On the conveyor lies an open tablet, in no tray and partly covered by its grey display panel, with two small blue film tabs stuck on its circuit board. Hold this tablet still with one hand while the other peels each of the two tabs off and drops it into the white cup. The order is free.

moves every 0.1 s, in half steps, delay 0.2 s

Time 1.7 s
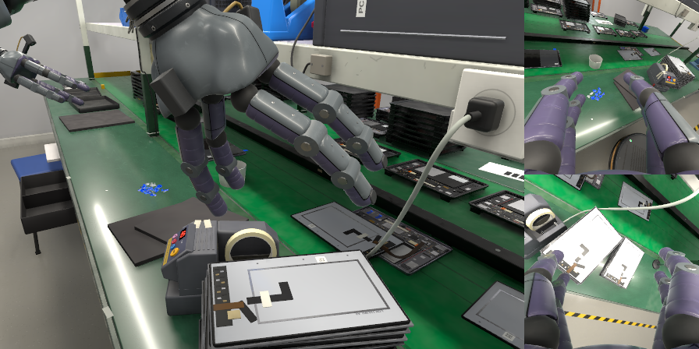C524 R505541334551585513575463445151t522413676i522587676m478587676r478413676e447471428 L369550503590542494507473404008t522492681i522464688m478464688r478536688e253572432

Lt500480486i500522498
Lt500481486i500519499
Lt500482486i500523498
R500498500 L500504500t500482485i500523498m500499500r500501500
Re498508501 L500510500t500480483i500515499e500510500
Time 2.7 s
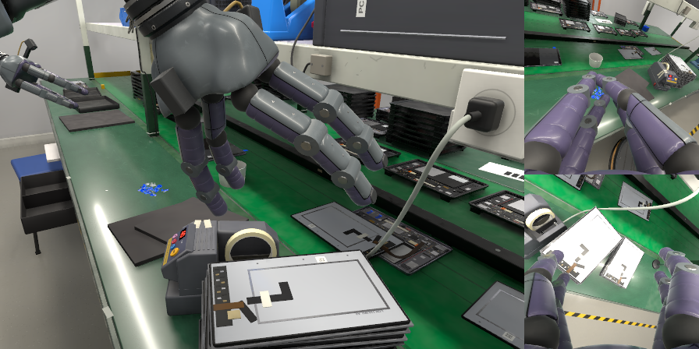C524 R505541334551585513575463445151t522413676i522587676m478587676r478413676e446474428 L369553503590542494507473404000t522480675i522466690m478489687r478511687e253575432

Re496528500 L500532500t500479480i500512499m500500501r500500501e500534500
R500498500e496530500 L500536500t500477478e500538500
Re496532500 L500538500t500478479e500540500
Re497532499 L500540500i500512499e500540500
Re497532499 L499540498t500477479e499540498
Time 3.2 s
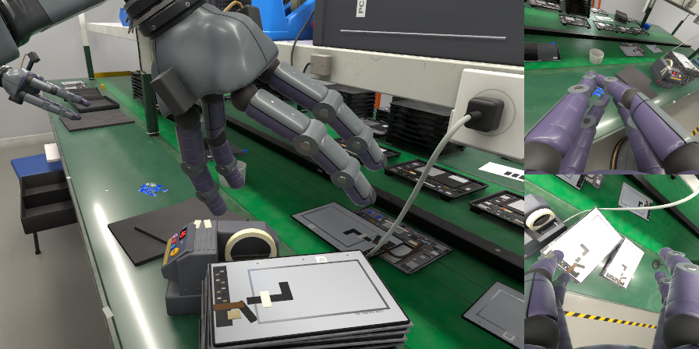C524 R505541334551585513575463445151t522413676i522587676m478587676r478413676e445483429 L369563503590542494507473404000t522480673i522465689m478488687r478512687e253586432

Re497532499 L499542498t500478480i500512499e499540498
Re496530497 L498542501e499540498
Re496530497 L498544501t500477479e500540500
Re498532496 L500542500t500477480i500512499e500540500
Re498530496 L500542500e500540500
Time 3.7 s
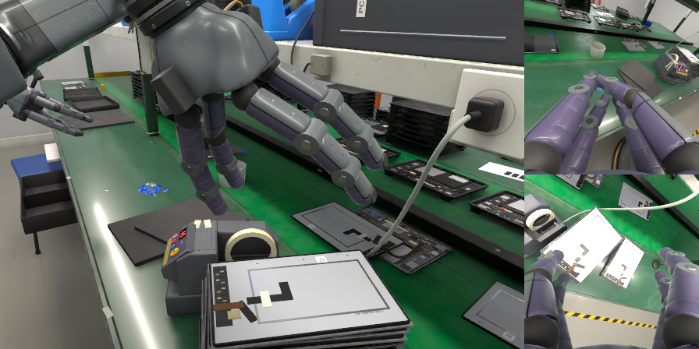C524 R505541334551585513575463445151t522413676i522587676m478587676r478413676e444492428 L369575503590542494507473404000t522480673i522466689m478489687r478511687e253598432

Re498530496 L500540500e500540500
R500500500e498530496 L500538500e501540502
Re498530496 L500534500e499538503
Re499528494 L500532500e500538504
Re499526494 L500528500e502534504
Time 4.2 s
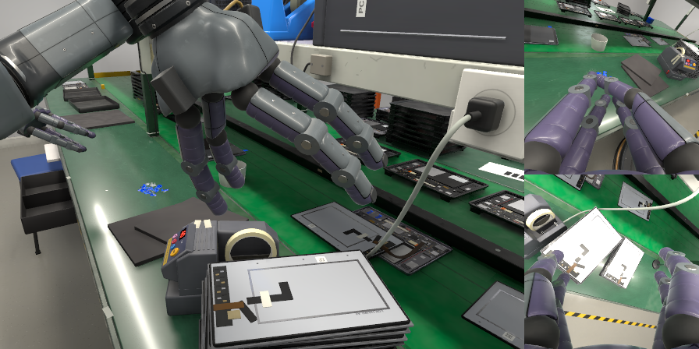C524 R505541334551585513575463445151t522413676i522587676m478587676r478413676e443500427 L369586503590542494507473404000t522480673i522466689m478489687r478511687e253609432

R500502500e500520496 L500524500e501528502
Re498516496 L500522500e500522500
Re499512498 L499518498e500518500
L499514498e500514500
L500510500
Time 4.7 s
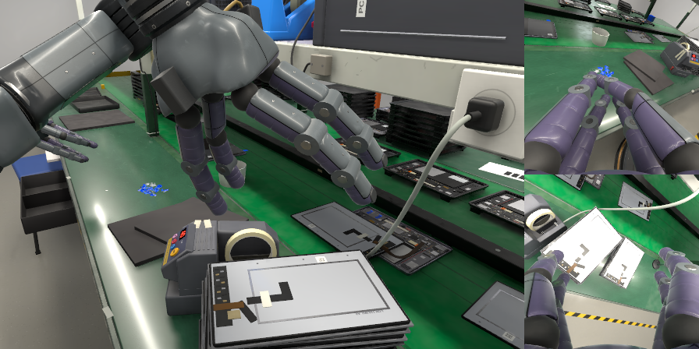C524 R505541334551585513575463445151t522413676i522587676m478587676r478413676e443506426 L369593503590542494507473404000t522480673i522466689m478489687r478511687e253616432

hold
hold
hold
R502508512502502499500t500501500i500499500m500499500r500501500 L504500500501500502500
R507516530505502497500i500499500m500499500r500501500 L511500499
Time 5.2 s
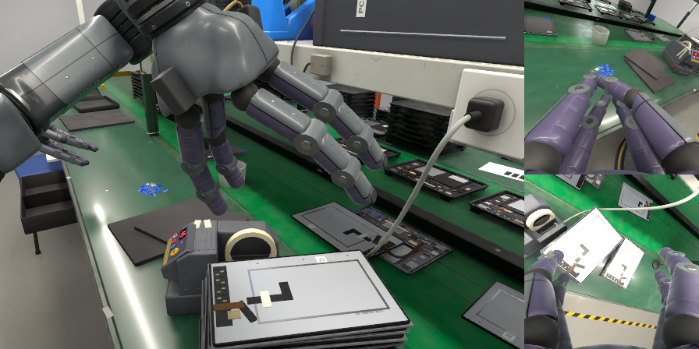C524 R505541334551585513575463445151t522413676i522587676m478587676r478413676e443506426 L369595503590542494507473404000t522480673i522466689m478489687r478511687e253617432

R516526555509504495500t500505501i500493502m500493502r500507502 L517502498502500504500
R520536575511508494500t500502500i500498500m500498500r500502500 L523504497504500507500
R523542585511508492500t500505501i500492502m500492502r500508502 L528502497504500507500
R527546588513508491500t500500499i500501499m500501499r500499499 L530502497504502507500
R528548585513508491500t500504501i500494501m500494501r500506501 L530502497506502506500
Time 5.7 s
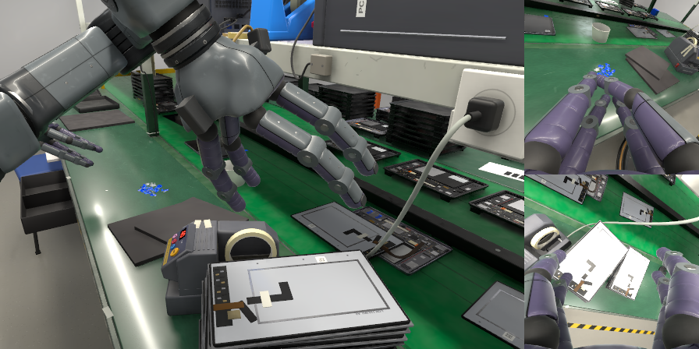C524 R509549351556581517570464438146t522417677i522582677m478582677r478418677e433515436 L374595502588547495508475403000t522480673i522466689m478489687r478511687e255616435

R527550583514508492500t500500499i500502498m500502498r500498498 L529502496506500506500
R528552582514508492500t500504501i500495501m500495501r500505501 L529502496504500507500
R530552581513508491500t500498499i500503499m500503499r500497499 L529502496504500507500
R533552582513508491500t500499499i500502499m500502499r500498499e436534521 L529502496504500507500e520498516
R535554581514508492500t500499499i500502499m500502499r500498499 L529502496504500507500e522498515
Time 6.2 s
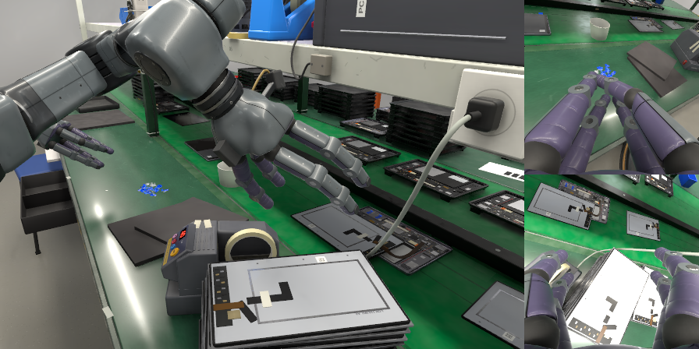C524 R517562372563574521562467429140t522420677i522579677m478579677r478421677e419525445 L382596501585552496508480402000t522480673i522466689m478489687r478511687e258614440

R535554579514508492500t500505501i500495501m500495501r500505501 L529500496506500506500
R537552578513508491500t500502500i500498500m500498500r500502500 L529502496506502506500
R542552578511508492500t500505501i500495501m500495501r500505501 L529502498504502507500
R543552579512506493500t500500499i500500499m500500499r500500499 L529502496504500507500
R544550578512506493500t500504501i500495501m500495501r500505501 L529502496506500506500
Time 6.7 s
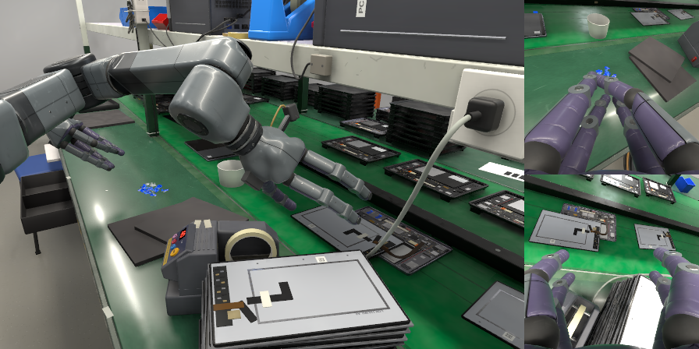C524 R528578397571566524553473419137t522422676i522578677m478578677r478422677e401538450 L391597500581558498508485402000t522480673i522466689m478489687r478511687e265612446

R548548576512508493500t500500499i500501499m500501499r500499499e487518500 L529502496504500507500
R551546577512508496500t500504501i500494501m500494501r500506501 L529500496504500507500
R553544578512508496500t500498499i500502499m500502499r500498499 L529502496505500509500
R555540577512506496500t500503501i500496501m500496501r500504501 L529502496505500509500
R557538576510506497500t500499499i500502499m500502499r500498499 L530500497506500506500e526492511
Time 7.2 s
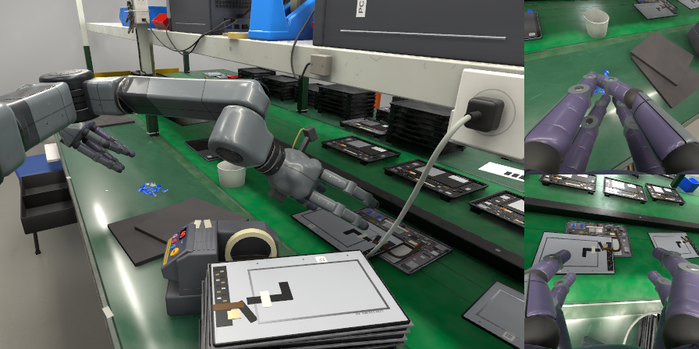C524 R540590416575560526546480413130t522425676i522574677m478574677r478426677e397543450 L398598499577563500509489401000t522480673i522466689m478489687r478511687e269610450

R561534576511508499500t500504501i500495501m500495501r500505501 L529502496506502506500e528494510
R562532578511508499500t500500499i500501499m500501499r500499499 L529502496504502507500
R564528577509506500500t500504500i500496500m500496500r500504500 L529502496504500507500
R567524578509506500500t500499499i500502499m500502499r500498499 L529500496504500507500
R568520575509506500500e551498493 L529502496504500507500
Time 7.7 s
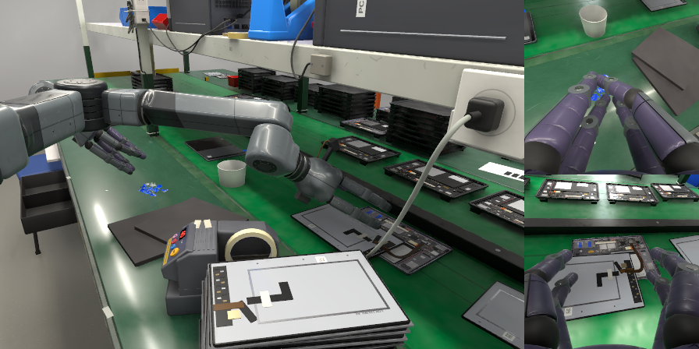C524 R556601438578557527539489409127t522427676i522573677m478573677r478427677e403547450 L407599498573569502509494401000t522480673i522466689m478489687r478511687e276607454

R568516577508506502500 L529502496506500506500
R568510575508506502500t500499500 L529504496506500506500
R564508568506506503500 L526500497504500507500
R548504551505504502500 L519500497
R533498532503502501500 L512500498501500502500
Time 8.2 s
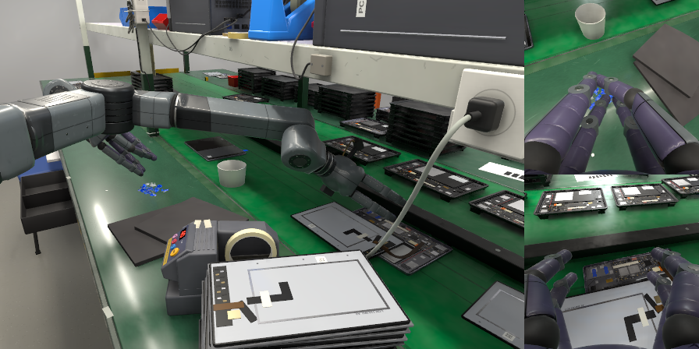C524 R574607459578557526534498406129t522426676i522574676m478574676r478426676e417548448 L415599498568573505509499400000t522480673i522466689m478489687r478511687e283603458

R517494514
R506494503
hold
L500500500
hold
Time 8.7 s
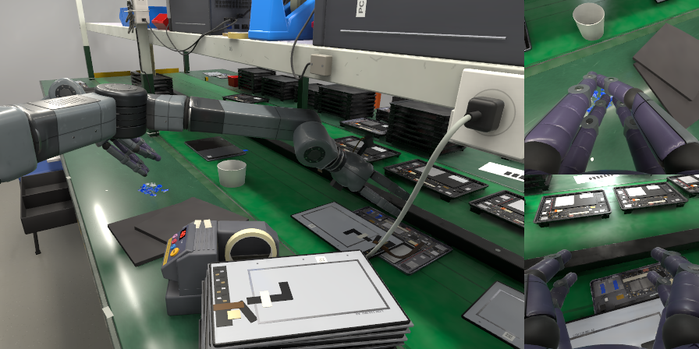C524 R580607465577558526532500405129t522425676i522574676m478574676r478426676e424549445 L417599497567574506509500400000t522480673i522466689m478489687r478511687e286601459

hold
hold
hold
R500498500
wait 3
R510502481500504500500
R523506463500510500500
R537512442500514500500
R545514428502516499500e539512484
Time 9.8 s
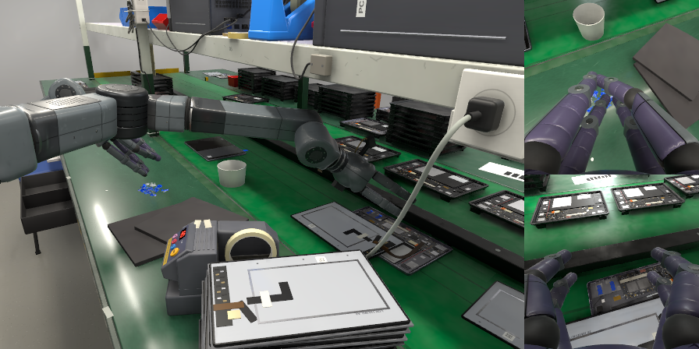C524 R582607462578558524530500405129t522425676i522574676m478574676r478426676e425550445 L417600497567574506509499400000t522480673i522466689m478489687r478511687e286602459

R550514419502518499500e544512481 Le504504498
R549514422500518500500e541520478
R548516424500518500500e541526476
R544516431500518500500e539526475
R530520450499512498500
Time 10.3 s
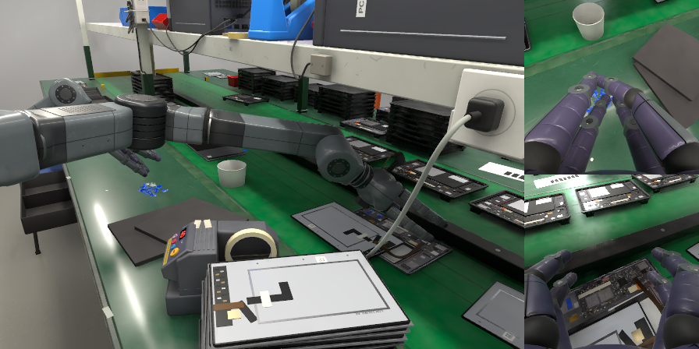C524 R596612440581558510512500401129t522425676i522574676m478574676r478426676e438555439 L417599497567574506509499400000t522480673i522466689m478489687r478511687e287602459

R514522475499506498500
R500520491500504500500
R487514498500506504500r500499500
R468508499499510510500
R450500500500516516500
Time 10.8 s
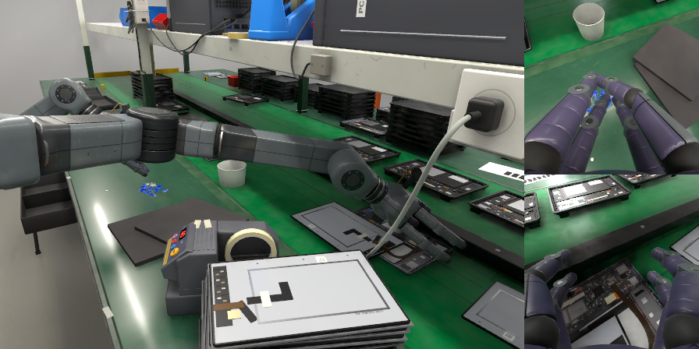C524 R600617432581558504505500400129t522425676i522574676m478574676r478426676e442560436 L417600497567574506509500400000t522480673i522466689m478489687r478511687e287602459

R441502500500520521500
R440502503501522522500r500501500
R441502504501522520500e472494515
R439500505502524517500r500502500
R437500509502526512500m500498500
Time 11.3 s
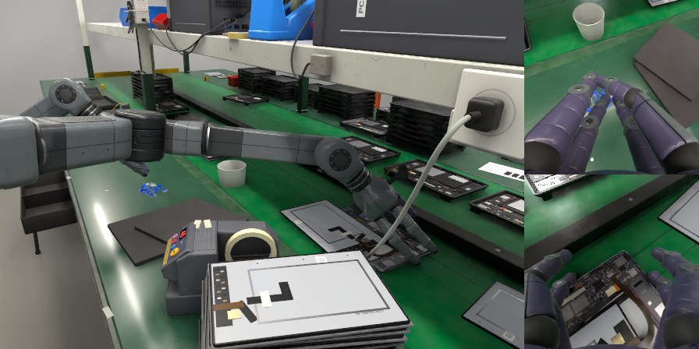C524 R586618432571570492488500401129t522425676i522574676m478576676r478424676e435561440 L417600497567574506509500400000t522480673i522466689m478489687r478511687e287602459

R436502512501526511500m500497500
R436502516502526508500m500497501
R435500519502526508500m500496501e461508512
R434500522502526508500e465500512
R436502525502526508500m500496501e466500509
